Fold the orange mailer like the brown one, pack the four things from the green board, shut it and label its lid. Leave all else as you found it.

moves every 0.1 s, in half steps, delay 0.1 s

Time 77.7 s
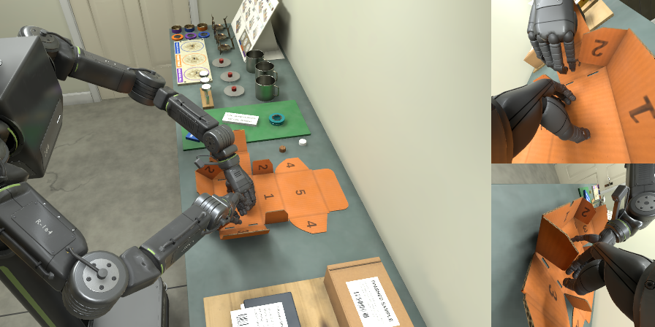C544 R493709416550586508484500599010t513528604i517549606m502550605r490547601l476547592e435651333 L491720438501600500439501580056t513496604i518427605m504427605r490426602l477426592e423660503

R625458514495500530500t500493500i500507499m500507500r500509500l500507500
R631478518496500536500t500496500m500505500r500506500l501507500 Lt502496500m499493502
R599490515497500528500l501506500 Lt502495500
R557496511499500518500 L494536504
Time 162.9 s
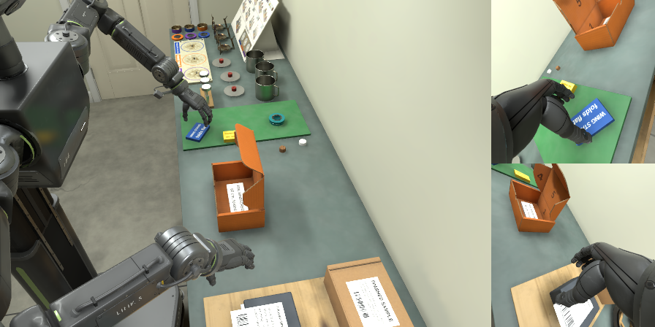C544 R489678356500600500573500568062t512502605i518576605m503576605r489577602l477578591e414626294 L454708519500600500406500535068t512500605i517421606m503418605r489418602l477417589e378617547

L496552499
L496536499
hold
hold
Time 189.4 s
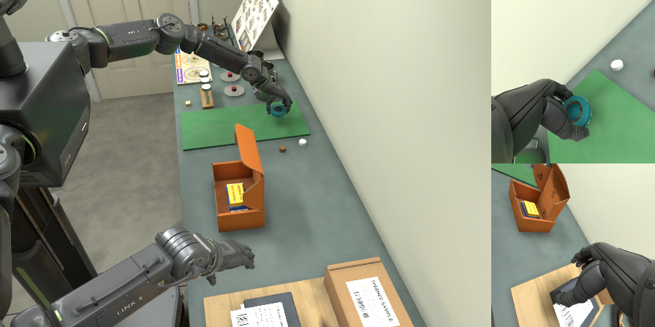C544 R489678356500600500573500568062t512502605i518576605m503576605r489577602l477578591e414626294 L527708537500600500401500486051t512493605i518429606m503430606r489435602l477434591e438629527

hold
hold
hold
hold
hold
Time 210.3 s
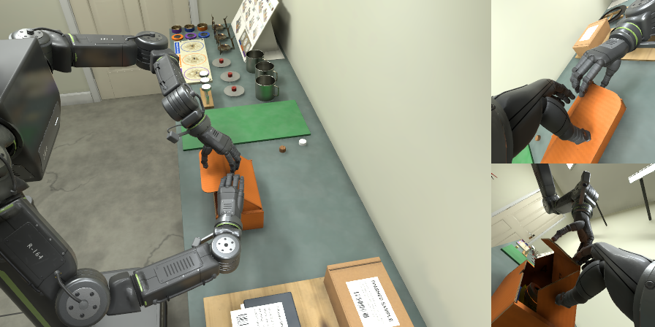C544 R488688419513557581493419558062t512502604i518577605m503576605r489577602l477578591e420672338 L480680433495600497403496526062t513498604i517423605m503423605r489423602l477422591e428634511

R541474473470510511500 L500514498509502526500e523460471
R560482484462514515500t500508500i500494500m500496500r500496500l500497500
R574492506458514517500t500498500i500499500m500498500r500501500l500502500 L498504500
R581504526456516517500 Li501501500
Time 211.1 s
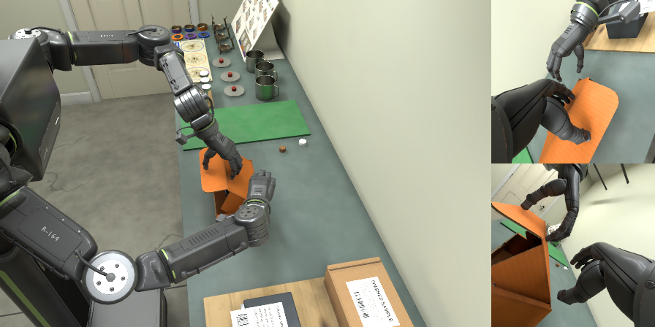C544 R508689420510584553513446583051t512508604i517571605m504571605r489572602l477573592e436659342 L480682433482598501405483526062t513498604i518424605m503423605r489423602l477422591e432628506

R532540583456516515500t500502500i500498500m500498500r500498500l500498500
R513548596458514513500t500507500i500496500m500497500r500498500
R499552598462514513500t501513498i500492499m500495499r500498500l500498500
R491554592466512511500t500501500i500499500m500499500
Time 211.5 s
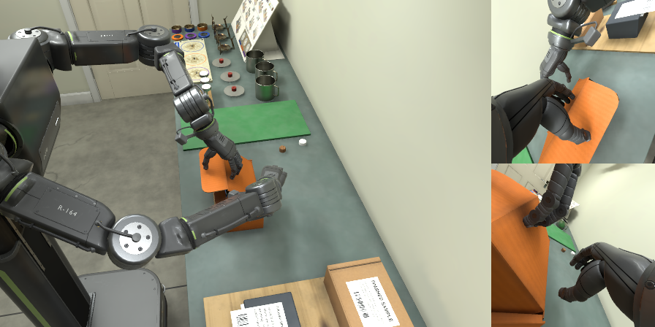C544 R513696431505595532523468592043t512513605i517568605m503569605r489569602l477571592e445651355 L480682433483598502405483526062t512498604i518424605m503423605r489423602l477422591e432628506

R484550571472510509500t500495500m500499500 L498504502498500494500
R479540543 L496510502493498480500
R479528519t500496500 L496516504489498466500
L494518502487498458500
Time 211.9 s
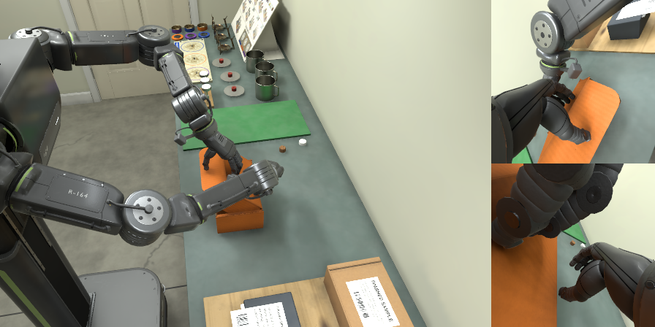C544 R512704442502598518529482594043t513512604i517567605m503568605r489568602l477570592e448649367 L481683433488599500404488526062t513498604i518423605m503423605r489423602l477422591e431629507

L496522502485500456500i499500500
R492502500 L502526502485500458500
L510530504487502464500t500499500
L514534504
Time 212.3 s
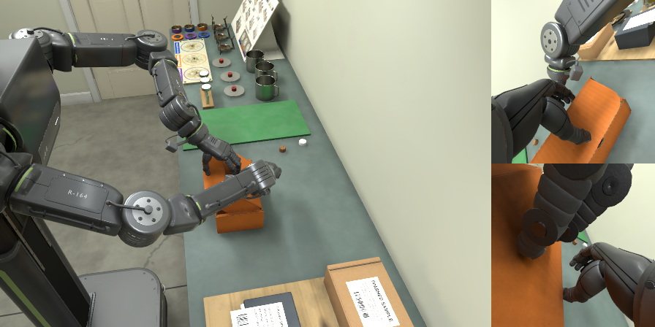C544 R510705442502598518529483594043t511512604i517567605m503568605r489568602l477570592e447650367 L482686433510599492404512525063t512499604i517423605m503423605r489423602l477422591e427635512

R494500498t503498500 L520534503
Rt504498501 L522534503500500500500
L522528503502498504500t500497501e510500486
Rt505497501 Le510496488
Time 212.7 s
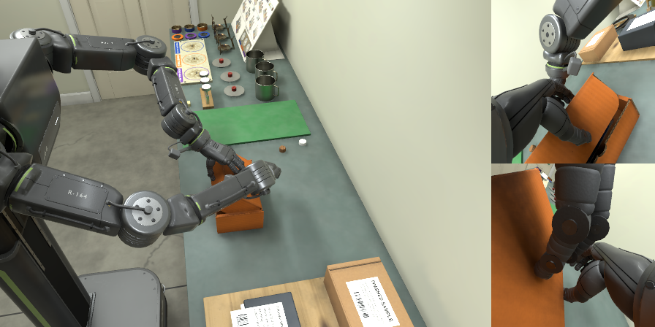C544 R510705442502598518529483594043t510512604i517567605m503568605r489568602l477570592e447650367 L485691434516598490405518526064t513500604i517423605m503423605r489423602l477422591e425640513

hold
Rt506497500 L502502500500500500500t499495500
Lt499494500
Rt507497500 Lt499494500
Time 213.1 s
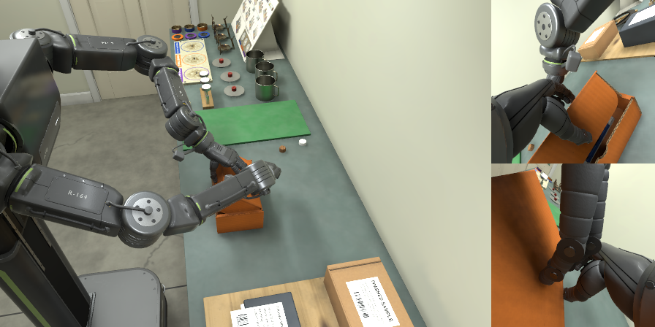C544 R510705442502598518529483594043t510512605i517567605m503568605r489568602l477570592e447650367 L486693434514599491405516525065t513501604i517423605m503423605r489423602l477422591e426639512

Lt499494501
Rt507496500 Lt499494501
Rt507496500 Lt499493501
Rt508496500
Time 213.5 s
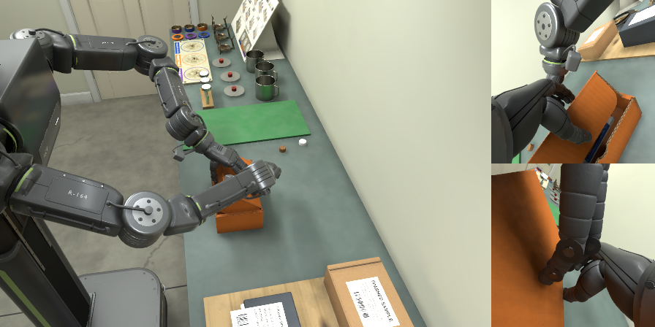C544 R510705442502598518529483594043t511512604i517567605m503568605r489568602l477570592e447650367 L486693434514599491405516525064t513500605i517423605m503423605r489423602l477422591e426639512

Lt499493500
hold
hold
Lt499494500
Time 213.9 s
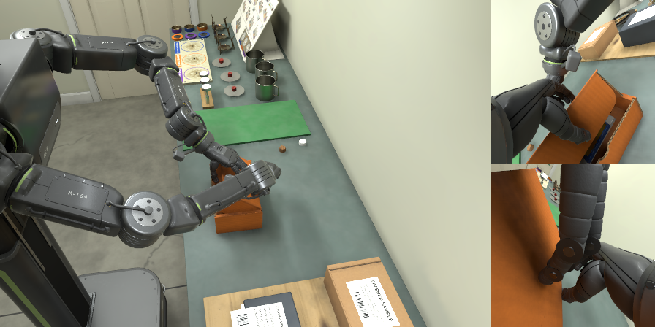C544 R510705442502598518529483594044t513510604i517567605m503568605r489568602l477570592e447650367 L486693434514599491405516525062t513498604i517423605m503423605r489423602l477422591e426639512

hold
L496504498498502494500
Rt506498500 L490512496496502486500t499495500
L484518496496504484500
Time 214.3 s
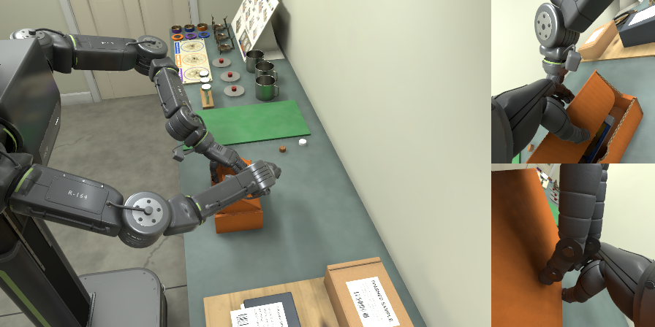C544 R510705442502598518529483594044t513510604i517567605m503568605r489568602l477570592e447650367 L486693434515598490405517526061t512497604i517423605m503423605r489423602l477422591e426639512

L482522497496504484500t500496501
L482522497498502492500t500497501i501501500
L482522497502500504500t500498501
Rt505499500 L486516496
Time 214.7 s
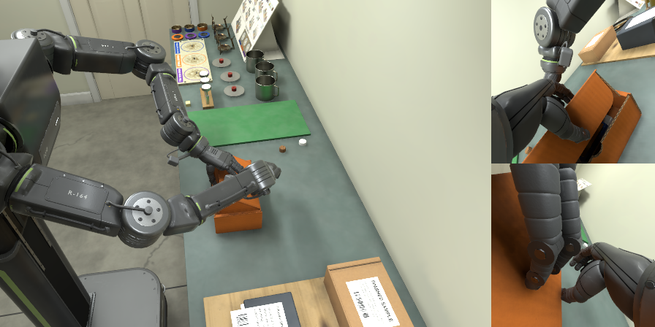C544 R510705442502598518529483594045t514510604i517567605m503568605r489568602l477570592e447650367 L484696434521597488407524526062t512497605i517421605m503423605r489423602l477422591e423643513

Rt505500501 L490512496502500508500t500497500i501503501m500501500
R496500500 Li501504501
Li501505501
Rt504501500 L498504498i502506501m501503501
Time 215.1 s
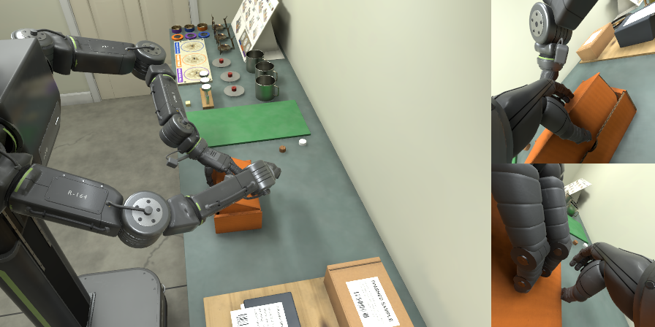C544 R510705442502598518529483594045t514510605i517567605m503568605r489568602l477570592e447650367 L483697433519598489406521526065t513499605i517421605m503421605r489423602l477422591e423644513

hold
Li502506501m501504501
R496498500 Lt498495500m500504500
R504484498t503501500 L498504498500502512500t498494500i501506501
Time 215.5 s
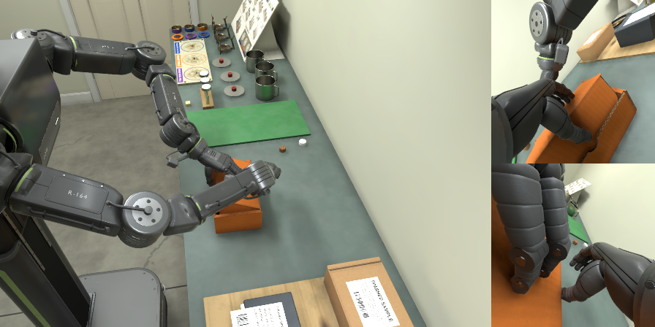C544 R510705442502598518529483594044t514510605i517567605m503568605r489568602l477570592e447650367 L483697433519598489406521526064t514499605i518422605m504422606r489423602l477422591e423644513

R512464494502502500500t502501500r500499500 L498502498499502526500i501506500
R503452468504508498500t500501500e505480450 L498502498497502538500
R486450432506516494500t498501500m500499500l500499500e493482392 L498502498495500544500t497494500
R467454403508522494500t498504499i500498500e478484353 L498506498493500546500
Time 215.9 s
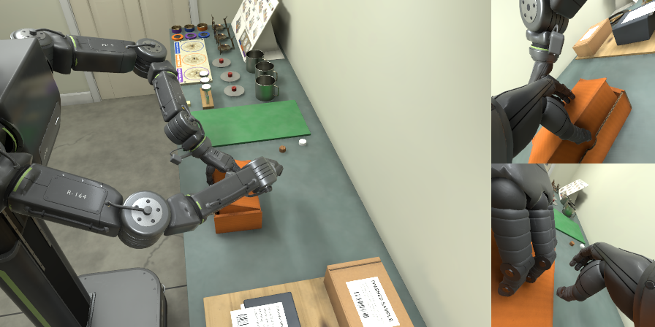C544 R511700440503598518531482593044t515511605i517567605m503568605r489568602l477570592e448649366 L483697433507599488404510526062t513498604i518424605m504423605r489423602l477422591e425642512

R453458387510524494500t498501500i500499500r500499500 L498510498493500546500i500504500m500504500
R447460384512524494500 L498516498495500542500i499502500
R447460384512524494500t499499500m500499500 L496520498495500538500i499498500e517488475
R449462383512524492500 L496516498i499496500m501505501
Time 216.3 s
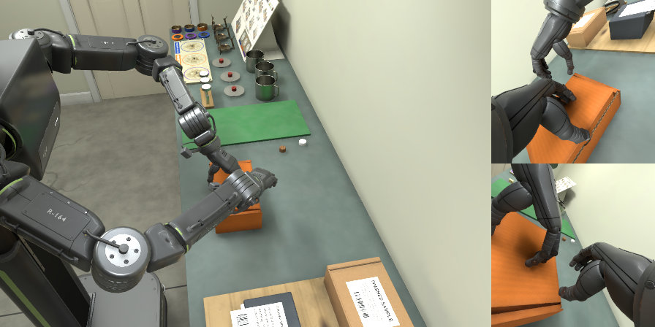C544 R505694423510597522542476588041t513513605i517566605m503567605r489567602l477569592e444646342 L482699433485598485404489526057t511495604i518428605m503423605r489423602l477422591e427638510

R449460383512526494500i500499500r500499500l500499500 Lt501502500m500504501
R447460384510526492500 L496504500498500506500t502504500i500498500m500499500
R447460388510524494500 Li500499500m500497500
R459470413508518494500 Lt501503500
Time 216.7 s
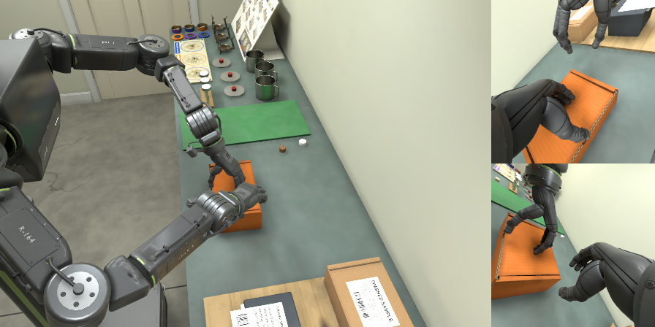C544 R498688405517595526552469579041t513513604i517566605m503566605r489566602l477568592e432643322 L482700433477596484405482526058t512496605i518424605m504426605r489422602l477422591e429637508

hold
R489492478
Lr501502501
hold
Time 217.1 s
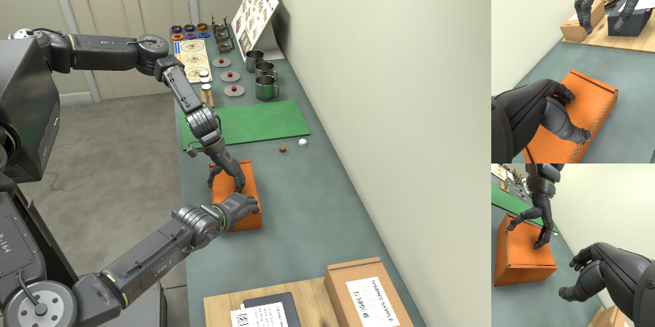C544 R494685397521594528556465575041t513513604i517565605m503566605r489566602l477568592e424639312 L482700433477596484405482526061t512498605i518424605m504424605r489422602l477422591e429637508

Lm499499500
R496500498500502500500t500501500m500499500 L494504500t500499500i500501500m499500500r500502500l500501500
R491500478502510492500t500504500i500498500 L494486504500504502500
R483500452505520482500t500501500i500499500r500499500l499499500 L494464510502508502500m500502500
R474498431509528472500t500503500i500498500 L495454524504512500500t500498500i500501500m500501500r500503500l500502501
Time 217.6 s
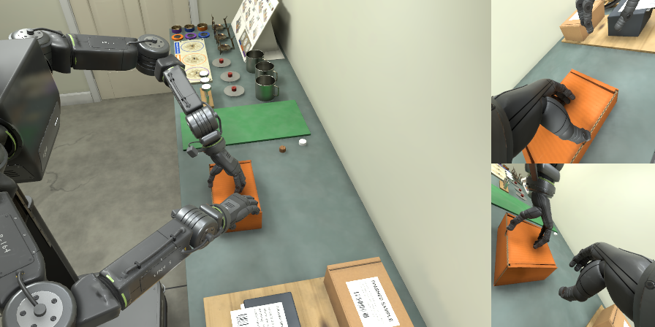C544 R494685396522594528557465574039t513514604i517565605m503565605r489566602l477568592e423639311 L482700433477596484405481526061t513498605i518424605m503424605r490423602l477423591e429636508

R468496421511532468500t499500500i500499500m500499500l500498500 L495458538506518498500t500493500i500504500m500502500r500505500l500504501
R466496419513532466500t499500500r500499500l500499500 L495474548508522496500t500499500i500501500r500501500
R466496419513534466500t500499500r500499500l500499500 L498484554508526496500t500495500i500505500m500505500r500504500l500504500
R470498419513534466500t501500500m500499500r500499500 L498490556508526496500t500496500i500505500m500505500r500504500l500503500
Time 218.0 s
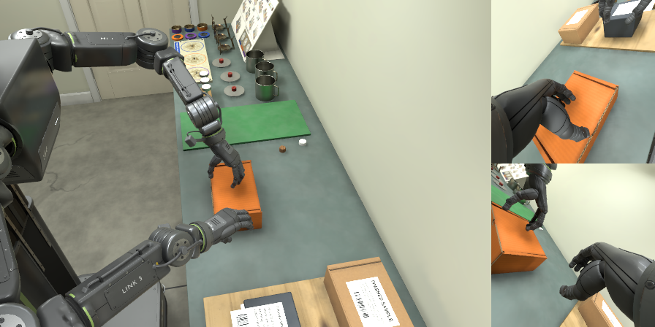C544 R491684384540587528562452562036t512515604i517563605m503565605r490565602l477566592e409642304 L481694438476596489408481533054t513493605i518427605m503426605r490428602l477427592e428633512

R469500415511536464500r500499500l500499500 L498490556508526496500m500505500r500505500l500504500
R471500411511536464500t500504500i500498500r500499500 L498492554508526496500t500496500i500505500m500505500r500504500l500504500
R469502407511538464500t500501500i500499500r500499500l500499500 L498492556510526496500t500498500i500501500m500501500r500505500l500505500
R469502403511540466500t500503500i500498500m500499500r500499500l500499500 L496492556510526494500t500493500i500504500m500502500
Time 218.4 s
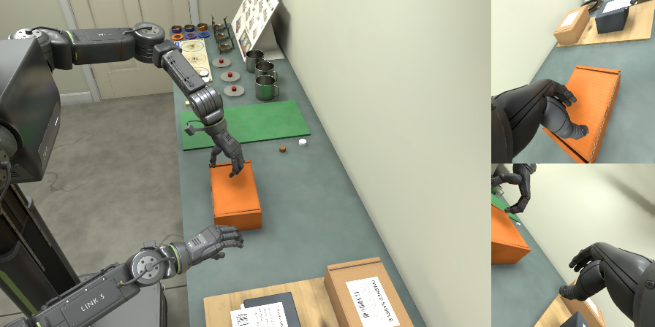C544 R488684373560576525561436548035t513515604i517563605m503564605r490564602l477566592e390654304 L482692446478597496413482545045t513490605i518432605m503432605r490432602l477431592e425631517

R469504403511540466500t499500500i500499500r500498500l500499500 L496492556510526494500t500498500i500504500m500504500l500503500e485480526
R469504405509540466500t500503500i500498500r500499500l500499500 L496492556508526494500t500496500i500505500m500505500r500504500l500503500e485484524
R469506409511540466500t499500500i501500500m500499500r500499500l500499500 L498492556508526496500t500496500i500505500m500505500r500505500l500504500
R469506411511540466500t501500500m500499500l500499500 L498490556508526496500i500505500m500505500l500504500
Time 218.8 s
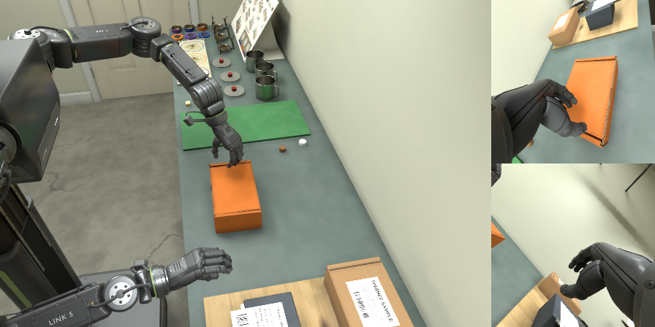C544 R484683358577562517555423532032t512517604i517561605m503563605r490563602l477565592e369670316 L481691455481598504419482556037t513486605i518437605m503436605r490436602l477435592e422628522

R471506413511538466500t500501500i500499500r500498500l500498500 L498490554510526496500t500495500i500505500m500505500r500505500l500505500
R475514415511538466500t500503500 L498490554510526496500t500496500i500505500m500505500r500504500l500504500
R482524419511538466500t501509498i499496499m500499500r500496500l500496500 L498492552510526494500t500495500i500503500m500504500
R494548432511532470500t500503500i500497500m500497500 L497494542508520496500t500495499i500503499m500501499
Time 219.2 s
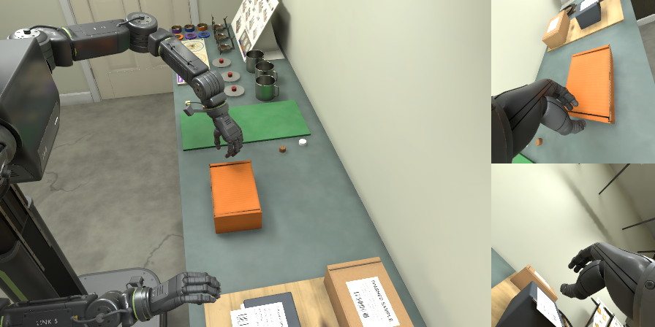C544 R480683344589546503545412517030t513519605i518560605m503562605r490561602l477563592e357682336 L481690464484598511427481566025t513480605i518443605m503442605r490443602l477441592e419627525

R509572454507524478500t500502500i500496500m500496500r500496500l500496500 Lt500499500i500501500m500501500
R523592477506516486500t499500501m500496501r500496500l500496500 L498498512t500499500m500501500
R532600493i500497500m500496500 L498498504500502500500
R526578501t500504499m500499500
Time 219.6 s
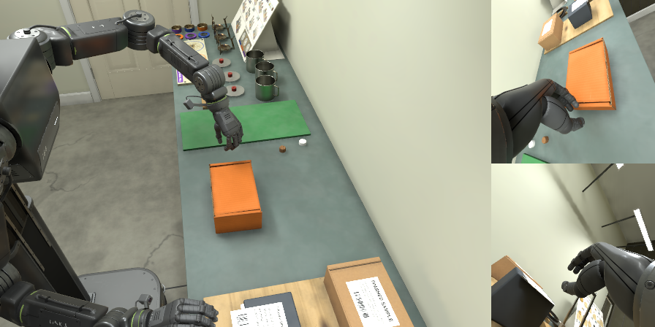C544 R481692335594534492534406508022t513523604i517556605m503558605r490557602l477558592e361689354 L481690469487598515433480572020t513477604i518445605m503444605r490444602l477442592e418626527

R516548504t501513496i500493498m500497498
Rt500501500i500501500m500499500
Rt501504499i500498500m500498500
Rt501507498i500496499m500497500
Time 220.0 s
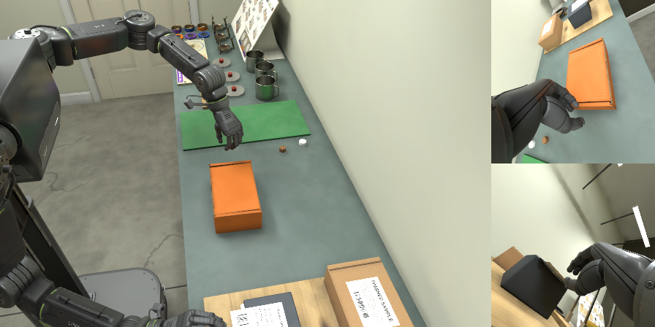C544 R485702335594532491533406506010t513531602i517551604m503555604r490555602l477557592e368691358 L481689469487598515433480572019t513477605i518445605m503444605r490444602l477442592e417626528

Rt500495501i500501500m500500501 L498500498
Ri500503501
R498498500
hold
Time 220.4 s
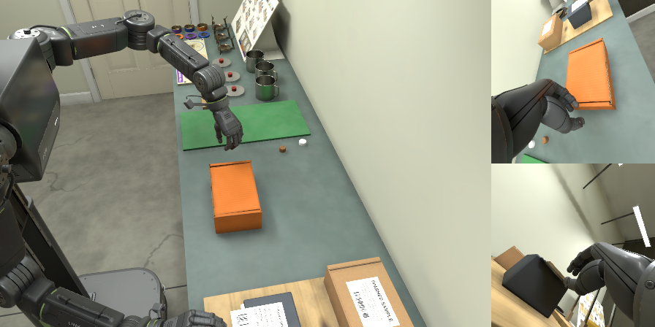C544 R485702335594533491533406506013t513528603i518553605m503554605r490555602l477557592e368691358 L481690469487598515433480572019t513477605i518445605m503444605r490444602l477442592e417626528

L498500500
hold
hold
R514500502t500501500i500499500m500499500r500499500l500499500
R530500505t500506499i500496499m500497499r500498500l500498500
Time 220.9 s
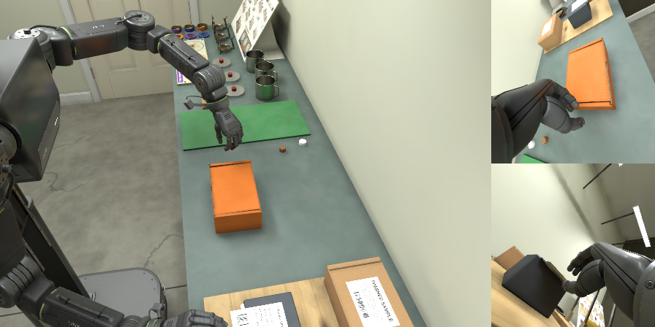C544 R485702335594533491533406506018t513524604i518554605m503555606r490555602l477557592e368691358 L481690469487598515433480572019t513477605i518445605m503444605r490444602l477442592e417626527

R542498507t500501500i500499500m500499500l500498500
R546498509t500505499i500497499m500498499
R534498505t500499501i500500501m500499500
R518498503t500502500i500499500
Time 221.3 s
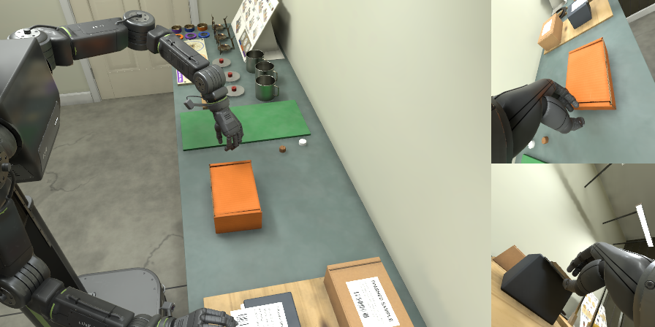C544 R491702336594533491533406506012t513528604i517552605m503553605r490553602l477555592e373692358 L482690469487598515433480572019t513477605i518445605m503444605r490444602l477442592e417626527

Rt500506498i500497499m500498499
Rt500501500i500497500m500498500r500497500l500497500
Rt500502500i500496500m500496500r500495500l500495500
Rt500500502r500495500l500495500
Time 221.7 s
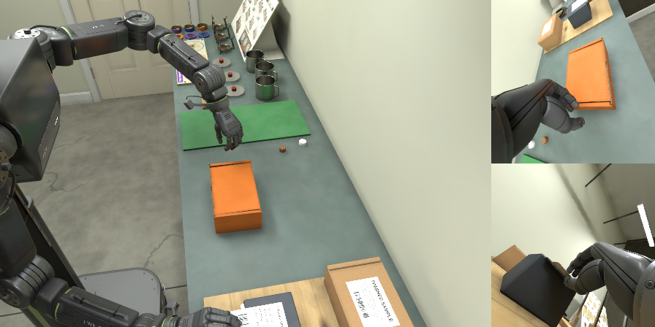C544 R492702336594533491533406506007t513531603i517549605m503551605r490552602l477553592e375692358 L481690469487598515433480572019t513477605i518445605m503444605r490444602l477442592e417626527

Rt500502501i500495500m500496500r500495500l500495500
Rt500503500i500496500m500495500r500495500l500495500
Rt500505500i500495500r500495500l500495500
R498496500t500505500i500499500m500495500r500496500
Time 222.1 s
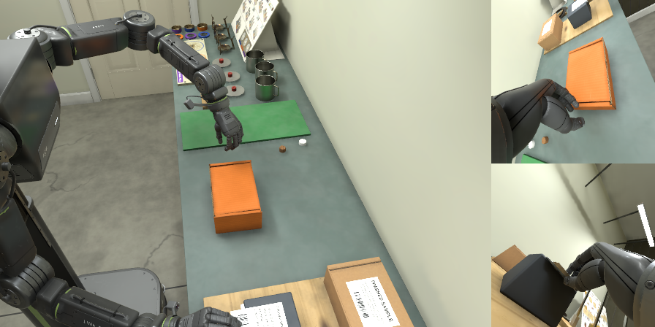C544 R493702336594533491533406506001t513532605i518545606m503546605r490545602l477547592e375692358 L481690469487598515433480572019t513477605i518445605m503444605r490444602l477442592e417626527

R500486500t500504499i500498499m500501500r500496500l500496500
R504474500t501508497i500495498m500500499
R508458502t501512495i499493497m500499498
R510442502r500497499
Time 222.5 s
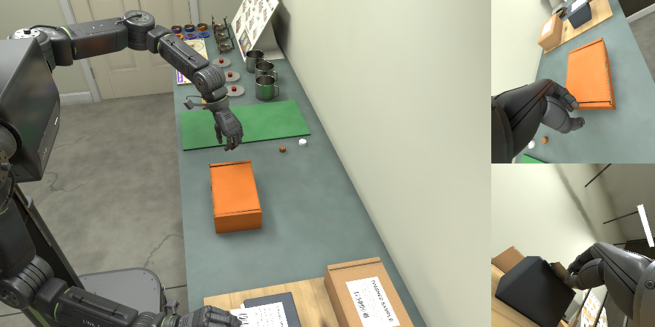C544 R493700336594533491534406506000t513533605i518544605m503545605r489542603l477542592e375692358 L481690469487598515433480572019t513477605i518445605m503444605r490444602l477442592e417626527

R514424504t501512495i499493497m500497499r501497498l500498500
R518412503t501510496
R514400504
R508398502r500501500
